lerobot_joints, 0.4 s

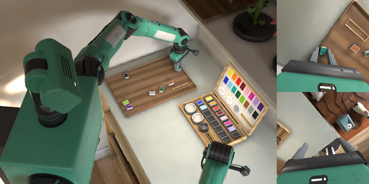R joints 62 9 -72 92 -117 103 -105, 541 51 237, 0 0 -100, 0 -100 0, 110. L joints 34 75 -73 48 108 -53 -68, 388 817 26, 1 -1 -100, -54 -84 0, 29. Torso joints 843. Camera 400 -592 1509, -11 63 -77, 99 12 -4
{"right_j1.pos": 62.5, "right_j2.pos": 9.4, "right_j3.pos": -71.7, "right_j4.pos": 91.9, "right_j5.pos": -117.5, "right_j6.pos": 102.8, "right_j7.pos": -105.1, "right_grip.pos": 100, "left_j1.pos": 34.0, "left_j2.pos": 74.6, "left_j3.pos": -73.0, "left_j4.pos": 48.0, "left_j5.pos": 108.4, "left_j6.pos": -53.0, "left_j7.pos": -68.2, "left_grip.pos": 26, "t1.pos": 842.5}

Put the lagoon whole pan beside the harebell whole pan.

{"right_j1.pos": 62.5, "right_j2.pos": 9.5, "right_j3.pos": -71.7, "right_j4.pos": 92.0, "right_j5.pos": -117.4, "right_j6.pos": 102.8, "right_j7.pos": -105.1, "right_grip.pos": 100, "left_j1.pos": 33.9, "left_j2.pos": 74.5, "left_j3.pos": -73.0, "left_j4.pos": 47.8, "left_j5.pos": 108.5, "left_j6.pos": -53.1, "left_j7.pos": -68.4, "left_grip.pos": 0, "t1.pos": 842.6}
